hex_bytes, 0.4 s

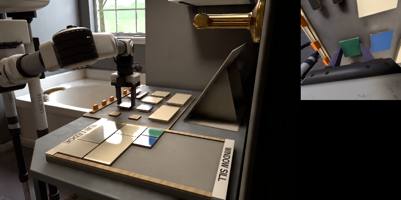R -101 306 932, 0 100 0, 92 1 -40, 55. Base. Camera 339, 0 30 95, 100 0 0

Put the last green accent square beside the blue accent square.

6FF8A260F800800800984800800800
